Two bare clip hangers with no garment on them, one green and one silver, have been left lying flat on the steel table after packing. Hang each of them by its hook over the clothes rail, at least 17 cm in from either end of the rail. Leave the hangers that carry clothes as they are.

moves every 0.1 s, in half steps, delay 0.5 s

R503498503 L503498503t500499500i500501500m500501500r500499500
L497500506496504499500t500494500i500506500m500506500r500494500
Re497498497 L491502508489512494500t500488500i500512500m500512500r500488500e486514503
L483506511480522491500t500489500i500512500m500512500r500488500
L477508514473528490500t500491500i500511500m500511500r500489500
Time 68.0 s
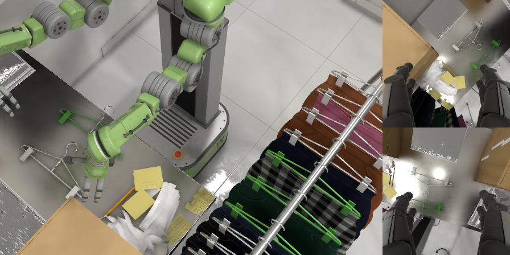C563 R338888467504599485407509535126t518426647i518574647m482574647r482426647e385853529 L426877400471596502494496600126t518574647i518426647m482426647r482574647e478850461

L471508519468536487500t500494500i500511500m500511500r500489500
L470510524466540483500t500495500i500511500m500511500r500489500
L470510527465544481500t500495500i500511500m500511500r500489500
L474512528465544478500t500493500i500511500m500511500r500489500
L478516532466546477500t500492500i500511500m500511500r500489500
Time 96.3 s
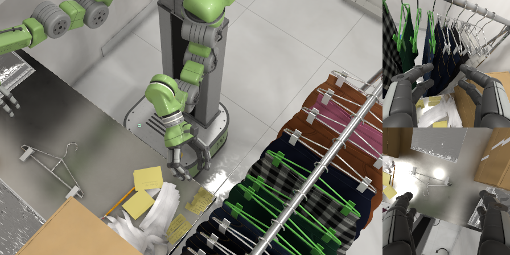C563 R338888467504599485407509536126t518426647i518574647m482574647r482426647e385853529 L502858397536555425426469441050t518533646i518467646m482467647r482533647e494888479

L430574549501514518500
L432574550501514518500
L433574549501514518500
L433574549503512520500
L433574552504514518500
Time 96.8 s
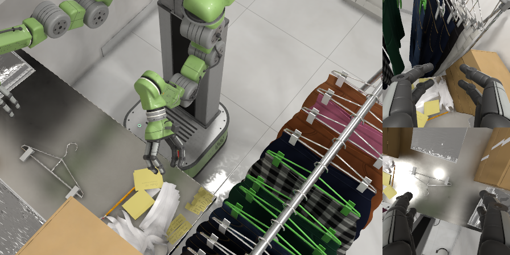C563 R338888467504599485407509536126t518426647i518574647m482574647r482426647e385853529 L482877408520558421425456450050t518533646i518467646m482467647r482533647e493903493

L433572552504514518500
L433572552504514518500
L433572552504514518500
L434572553505514517500
L433572552507514518500
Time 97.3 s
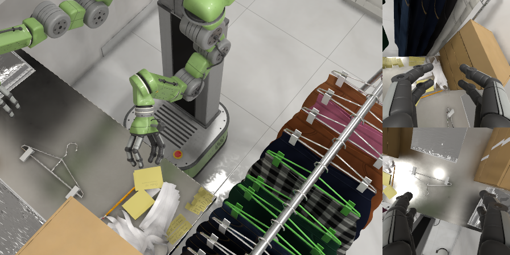C563 R338888467504599485407509536126t518426647i518574647m482574647r482426647e385853529 L463896421501560420429445457050t518533646i518467646m482467647r482533647e498915506

L433570552507514518500
L434572550508514517500
L434570550508514517500
L436570552508514517500
L441564549510514516500
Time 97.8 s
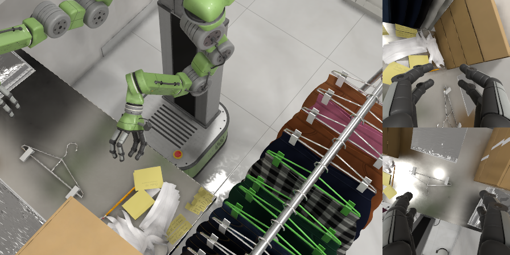C563 R338888467504599485407509536126t518426647i518574647m482574647r482426647e385853529 L445915435482562423433435464050t518533646i518467646m482467647r482533647e506923516

L451554542508512514500
L461542532506508511500
L471530525506506509500
L484518515
L496506507503504503500
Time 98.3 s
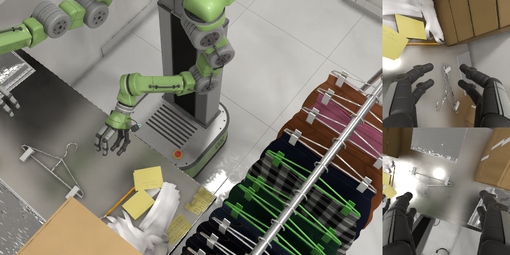C563 R338888467504599485407509536126t518426647i518574647m482574647r482426647e385853529 L427934448464563431439428466050t518533646i518467646m482467647r482533647e513927520

hold
hold
hold
hold
hold
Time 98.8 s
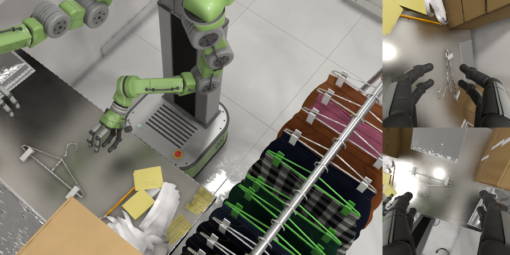C563 R338888467504599485407509536126t518426647i518574647m482574647r482426647e385853529 L419942455456563436442426466050t518533646i518467646m482467647r482533647e515928521

L501500499
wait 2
L501500501
L496506510500500503500t500494500i500506500m500506500r500494500
L487516518501500507500t500489500i500511500m500512500r500488500
L478526527504502510500t500488500i500512500m500512500r500488500
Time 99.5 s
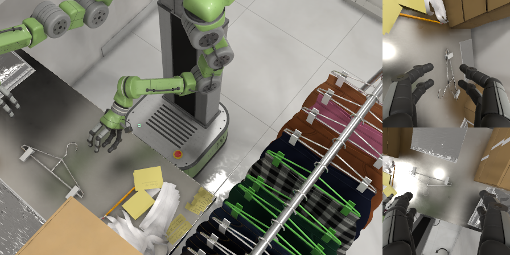C563 R338888467504599485407509536126t518426647i518574647m482574647r482426647e385853529 L419943454455563437442426466050t518533646i518467646m482467647r482533647e515928521

L471534534506504511500t500489500i500512500m500512500r500488500
L467542541505504514500t500497499i500505499m500505499r500495499
L463546545507504516500t500499500i500501500m500502500r500498500
L457550542507504516500t500499500i500501500m500501500r500499500
L452552533505504514500t500497500i500504499m500504499r500496499
L452552522506504511500t500499500i500501500m500502500r500498500
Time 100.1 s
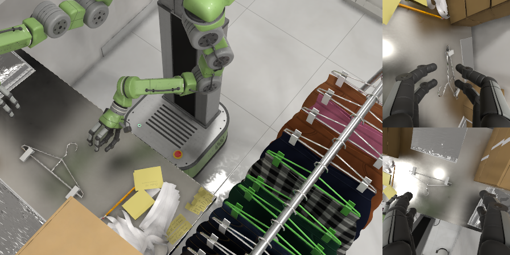C563 R338888467504599485407509536126t518426647i518574647m482574647r482426647e385853529 L416946457453562438445424465032t518524647i518476647m482476647r482524647e516928521

L455544511506504509500t500499500i500502500m500503500r500497500
L459532498503502506500t500498499i500503499m500503499r500497499
L466522488501502504500t500499500i500501500m500501500r500499500
L475514483t500498499i500503499m500503499r500497499
L480508483t500501500i500500501m500500501r500500501
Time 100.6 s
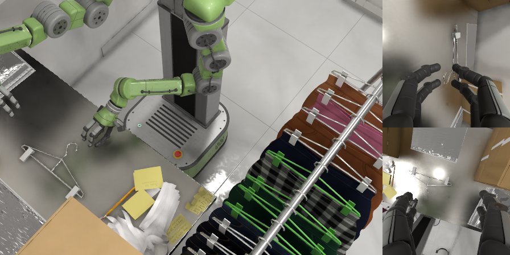C563 R338888467504599485407509536126t518426647i518574647m482574647r482426647e385853529 L405958467443559442454419463020t518518646i518482646m482482646r482518646e516929520

L482504484t500499500i500502500m500503500r500497500
L486502486
L492500491t500500501i500498501m500497501r500503501
Lm500496501r500504501
hold
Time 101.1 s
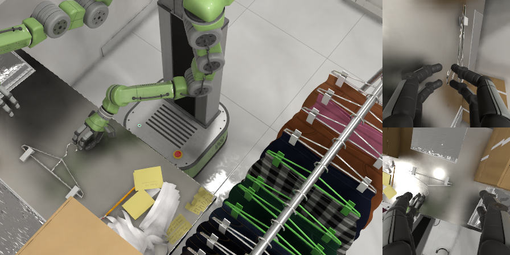C563 R338888467504599485407509536126t518426647i518574647m482574647r482426647e385853529 L395966467440558445457418461016t518516646i518485646m482485646r482515646e508930519

Li500499500
Lt500497500i500503500m500503500r500497500
Lt500495500i500505500m500506500r500494500
Lt500495500i500505500
Lt500495500i500505500m500506500r500494500
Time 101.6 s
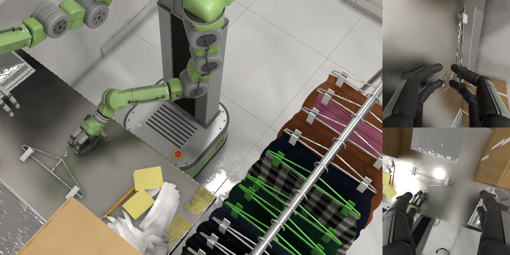C563 R338888467504599485407509536126t518426647i518574647m482574647r482426647e385853529 L391967464440558445457418461016t518516647i518484647m482484647r482516647e504930518

Lt500495500i500506500m500506500r500494500
Lt500495500i500505500m500506500r500494500
Lt500495500i500506500
Lt500497499i500505498m500506498r500494498
Lt500496498i500506497m500507497r500493497
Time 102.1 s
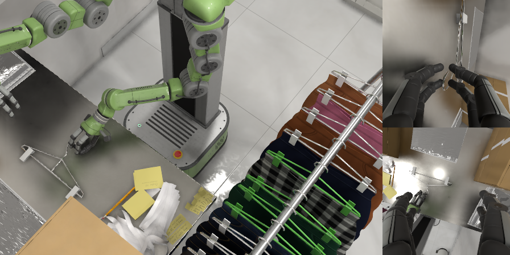C563 R338888467504599485407509536126t518426647i518574647m482574647r482426647e385853529 L392967464440558445457418462007t518511647i518488647m482489647r482511647e504930518

Li500506497m500507497
hold
L504498501
L514498511
L522492520
L525472520
L524450513499498499500t500497499i500505498m500502499r500498499
L521432493496496493500m500501499r500500499
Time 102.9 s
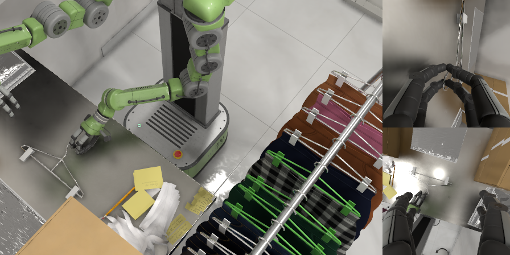C563 R338888467504599485407509536126t518426647i518574647m482574647r482426647e385853529 L392967464440558445457418462000t518506646i518494647m482494647r482506647e504930518

L522418473492496486500m500500499
L523408461490496482500m500499499r500501499
L526400455488496479500r500502500
L527396454488498476500m500498500
L529394455488498473500i500504498
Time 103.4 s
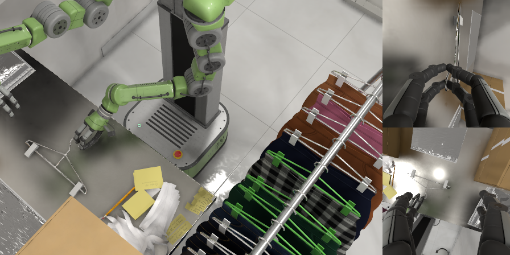C563 R338888467504599485407509536126t518426647i518574647m482574647r482426647e385853529 L396962467440558445457418462000t518506646i518494647m482498646r482502645e509930519

L529396455486498472500t500497499r500498499
L529396452486496469500
L530400451488496464500
L532404447488498462500t500498498e425460467
L535414447489498460500e428460464
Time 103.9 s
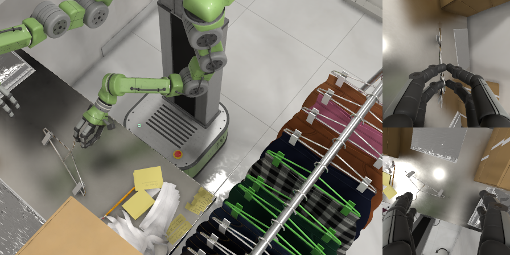C563 R338888467504599485407509536126t518426647i518574647m482574647r482426647e385853529 L402939457451561438445423468000t518506647i518494647m482493646r482506646e503927517

L535422447492498460500
L537430447495498460500t500498499
L540438447498498460500
L543446447499498459500m500504498r500497499
L544450445500498460500m500503499r500498499
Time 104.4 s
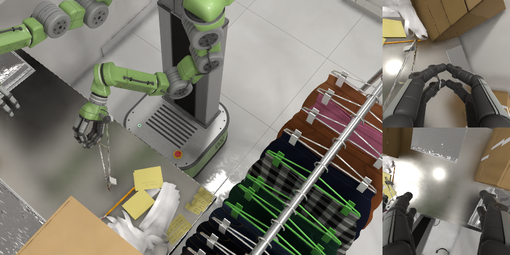C563 R338888467504599485407509536126t518426647i518574647m482574647r482426647e385853529 L410914445470565430426438475000t518506647i518493647m482493646r482506646e487920510

L547456443503500460500m500502499
L549456441505500462500m500500499r500500499
L554454438506500460500m500499500r500501500
L559452434508500462500r500501500
L563444430507498468500r500501500
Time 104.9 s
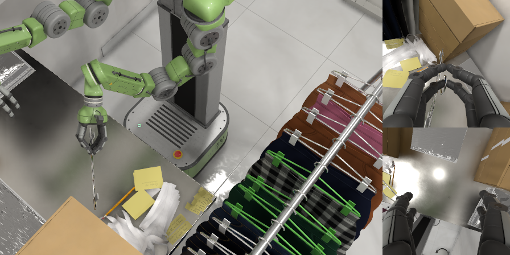C563 R338888467504599485407509536126t518426647i518574647m482574647r482426647e385853529 L420897431494569428409467476000t518507646i518494646m482494645r482505645e474907501

L563438430505496473500m500499500r500501500
L562428434502494482500
L557420441497492489500
L553410451492492497500
L549404461489492503500m500501500
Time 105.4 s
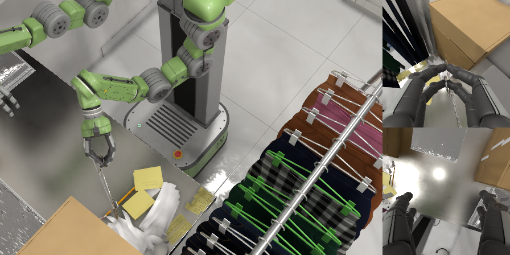C563 R338888467504599485407509536126t518426647i518574647m482574647r482426647e385853529 L434886415519570431403501475000t518507646i518494646m482494645r482505645e469893491

L544396474486490505500
L541394482483490505500
L541394493480490503500
L540392503480490503500r500498499
L542394512480488500500
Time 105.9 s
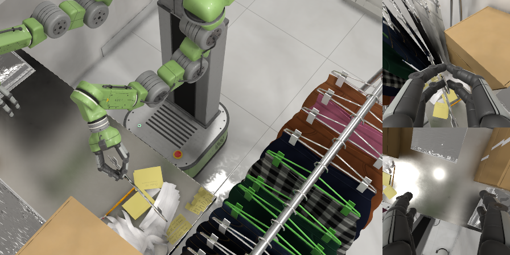C563 R338888467504599485407509536126t518426647i518574647m482574647r482426647e385853529 L449867398533567433406516469000t518507646i518494646m482493645r482507645e468878479

L549398519480488500500m500502499
L558404525480486497500
L569412528483482497500r500499500
L580428531487480496500
L592442534489478497500
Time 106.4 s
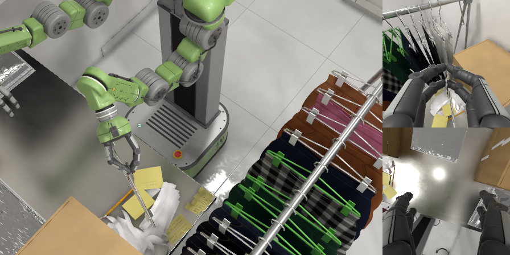C563 R338888467504599485407509536126t518426647i518574647m482574647r482426647e385853529 L460840393537558428409507459000t518507646i518494646m482493645r482507645e468864473

L600462534490476496500
L607476535493476496500
L609490534497476497500m500499500
L610498535497476500500r500501500
L607508538499478499500
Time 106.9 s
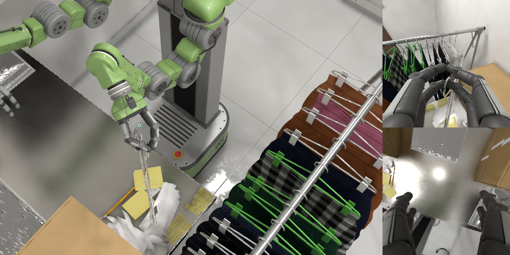C563 R338888467504599485407509536126t518426647i518574647m482574647r482426647e385853529 L476816399548546426416502446000t518507646i518494646m482494645r482506645e470855473

L603512539499480499500
L594514539500480500500
L583514539500482500500m500501500r500499500
L567514535500484500500
L556512529500488500500
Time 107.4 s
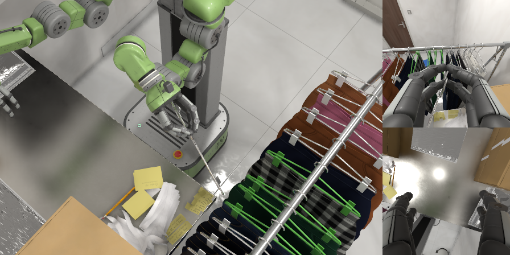C563 R338888467504599485407509536126t518426647i518574647m482574647r482426647e385853529 L503810407564541435428500430000t518507646i518494646m482493645r482506645e479856472

L544508522501490501500
L531504517
L515502510501496499500
L506500506
Lm500502499r500498499
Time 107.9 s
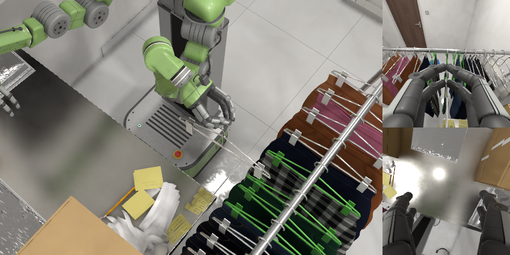C563 R338888467504599485407509536126t518426647i518574647m482574647r482426647e385853529 L528814417574540446441500419000t518507646i518494646m482493645r482507645e491863473

hold
hold
hold
L501498504m500501500r500499500
hold
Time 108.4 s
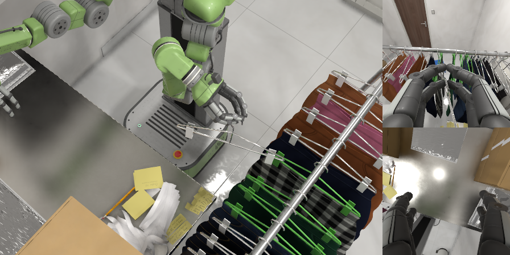C563 R338888467504599485407509536126t518426647i518574647m482574647r482426647e385853529 L533816420576540449444501417000t518507646i518494646m482493645r482507645e493864473

hold
L501500504m500500499r500501500
Lm500499500
L501498504
hold
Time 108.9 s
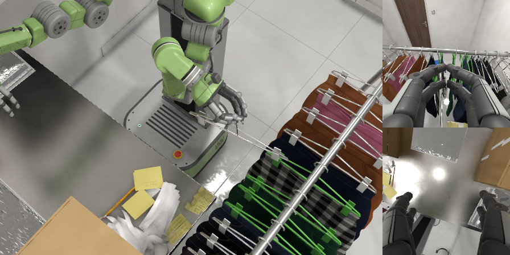C563 R338888467504599485407509536126t518426647i518574647m482574647r482426647e385853529 L533816420576540449444501417000t518507646i518494646m482494645r482506645e493864473

hold
hold
Lm500501500r500499500
hold
hold
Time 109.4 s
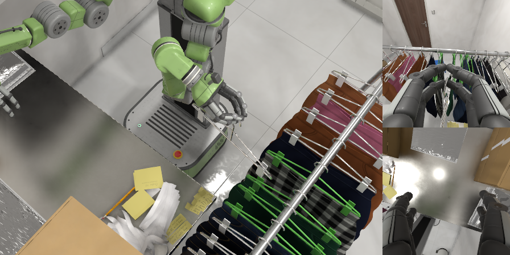C563 R338888467504599485407509536126t518426647i518574647m482574647r482426647e385853529 L533816420576540449444501417000t518507646i518494646m482493645r482507645e493864473

hold
hold
Lm500502499
Lr500498499
hold
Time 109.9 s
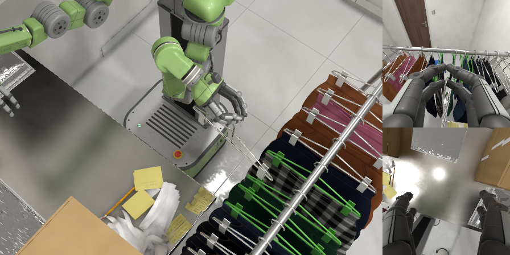C563 R338888467504599485407509536126t518426647i518574647m482574647r482426647e385853529 L533816420576540449444501417000t518507646i518494646m482493645r482507645e493864473

Lm500501500
hold
Lr500499500
hold
hold
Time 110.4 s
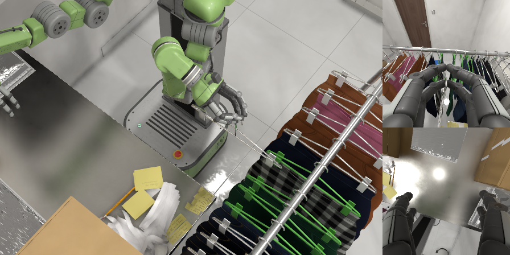C563 R338888467504599485407509536126t518426647i518574647m482574647r482426647e385853529 L533816420576540449444501417000t518507646i518494646m482494645r482507645e493864473

hold
Lr500500499
Lm500500499
Li500503499
hold
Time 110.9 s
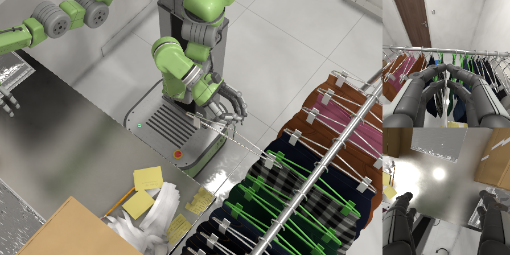C563 R338888467504599485407509536126t518426647i518574647m482574647r482426647e385853529 L533816420576540449444501417000t518507646i518494646m482494645r482506645e493864473

hold
hold
hold
hold
Lr500501500
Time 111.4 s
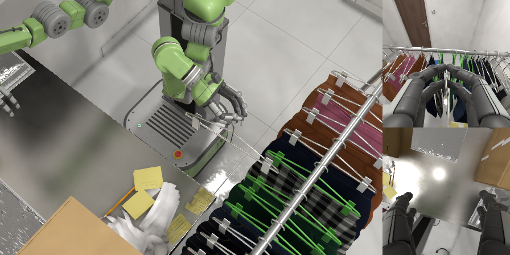C563 R338888467504599485407509536126t518426647i518574647m482574647r482426647e385853529 L533816420576540449444501417000t518507646i518494646m482494645r482506644e493864473

Lm500499500
hold
hold
Lm500501500r500499500
Li500504498
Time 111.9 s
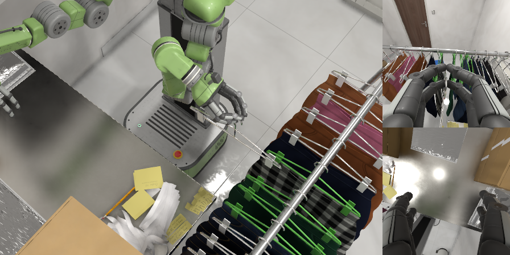C563 R338888467504599485407509536126t518426647i518574647m482574647r482426647e385853529 L533816420576540449444501417000t518507646i518493646m482494644r482506644e493864473

L504500501m500502500r500497500
L516504496500502503500m500502500
L528508489
L541512482503504503500m500503500
L550514477503506503500
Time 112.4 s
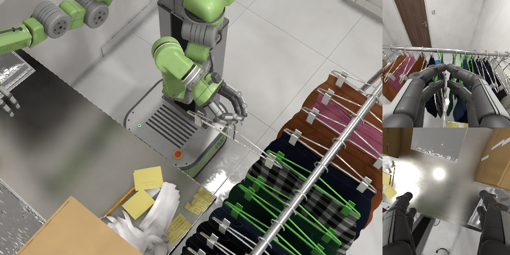C563 R338888467504599485407509536126t518426647i518574647m482574647r482426647e385853529 L533816420576540449444501417000t518507646i518493646m482493645r482508645e493864473

L560516472503506503500
L567518468501506504500m500501499
L573520463503506506500m500500499
L574520461503506506500r500500499
L574518458503506506500m500499500r500501500
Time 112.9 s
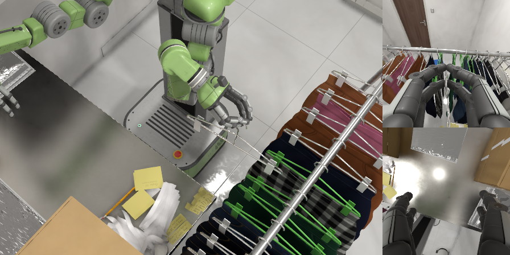C563 R338888467504599485407509536126t518426647i518574647m482574647r482426647e385853529 L538817418575542448443500418000t518507646i518494646m482494645r482506645e497864472

L571514456503504506500i500503499m500499500
L567510454503502506500m500499500r500501500
L563508455504502504500m500499500r500501500
L557506458503502503500
L550502462501500504500
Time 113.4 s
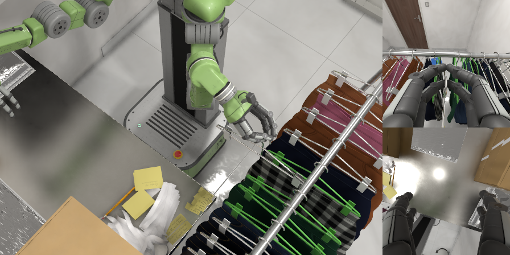C563 R338888467504599485407509536126t518426647i518574647m482574647r482426647e385853529 L555823408570547446439501421000t518507646i518494646m482495645r482505645e511866466

L541500468
L537498472
L534498475m500501500r500499500
L530498479
L524506485
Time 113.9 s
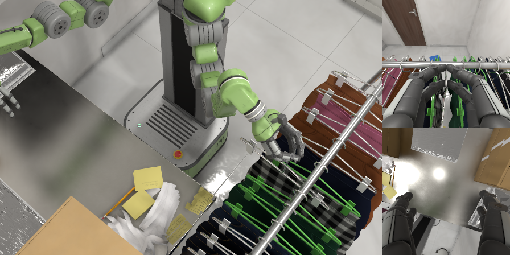C563 R338888467504599485407509536126t518426647i518574647m482574647r482426647e385853529 L573827394567553447437501422000t518507646i518493646m482493645r482507645e525863459

L517512489
L510514493m500502499r500498499
L507512499
L504508501
Li500504499r500498500
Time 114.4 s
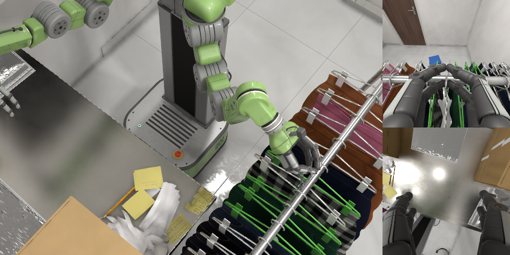C563 R338888467504599485407509536126t518426647i518574647m482574647r482426647e385853529 L583827387566553447438500422000t518507646i518493646m482493645r482507645e531861456

Lm500502500
hold
hold
hold
L499496504
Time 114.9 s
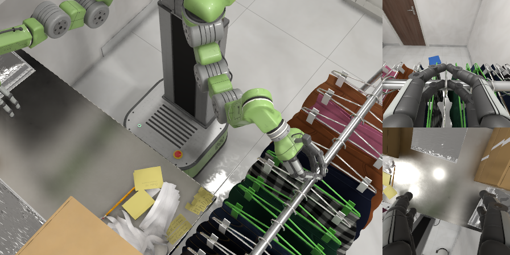C563 R338888467504599485407509536126t518426647i518574647m482574647r482426647e385853529 L585831385566553447438500422000t518507646i518493646m482493645r482507645e532863455

hold
hold
Lm500501499
Lm500500499
Lr500500499
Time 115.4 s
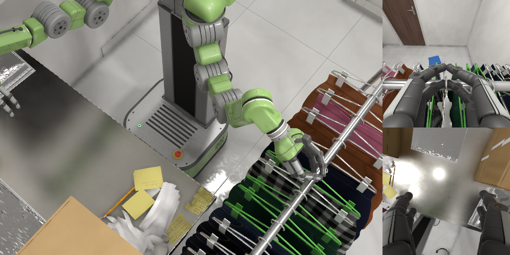C563 R338888467504599485407509536126t518426647i518574647m482574647r482426647e385853529 L585831385566553447438500422000t518507646i518494647m482494645r482506645e532863455

hold
hold
hold
hold
hold
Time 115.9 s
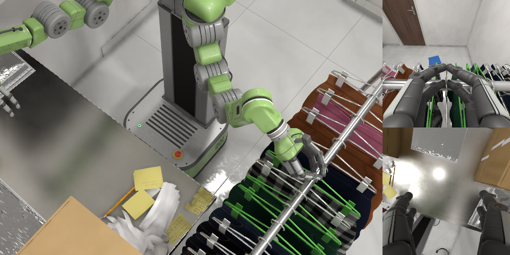C563 R338888467504599485407509536126t518426647i518574647m482574647r482426647e385853529 L585830385566553447438500422000t518507646i518494647m482494645r482506645e532863455

Lm500499500
hold
hold
hold
hold
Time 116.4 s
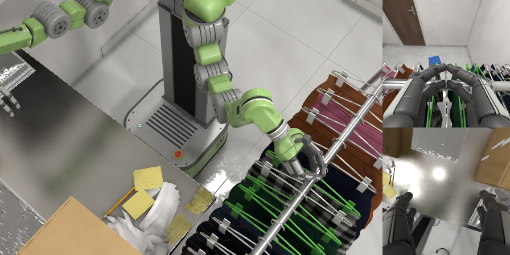C563 R338888467504599485407509536126t518426647i518574647m482574647r482426647e385853529 L585830385566553447438500422000t518507646i518494647m482494645r482506645e532863455

Lm500501500
L499496504t500502500i500499499m500496501r500505501
Lt500517501i500484501m500481503r500520503
L497496506t500528501i500469501m500467502r500534502
Lt500530500i500468500m500468501r500532501
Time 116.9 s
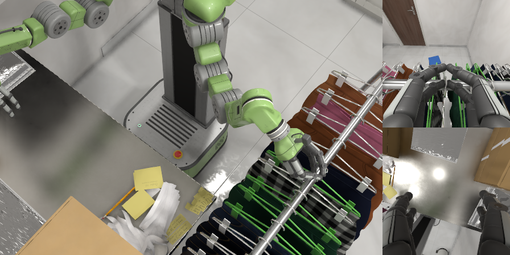C563 R338888467504599485407509536126t518426647i518574647m482574647r482426647e385853529 L585830385566553447438500422000t518507646i518494647m482493645r482506645e532863455

Li500478499m500479499r500521499
Lm500491499r500508499
Lm500498500
Li500499500m500501500
Lr500499500
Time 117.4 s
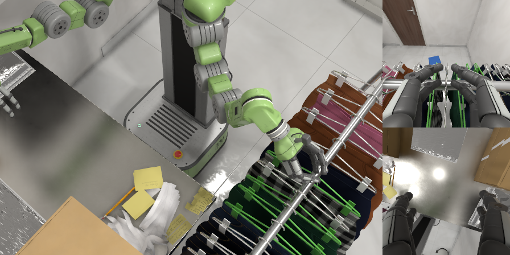C563 R338888467504599485407509536126t518426647i518574647m482574647r482426647e385853529 L585830385566553447438500422026t518522647i518481648m482477647r482523647e531863455

hold
L490496513m500501500
L477494522t500499500r500499500
L461492532
L450488540i500501500m500501500r500498500
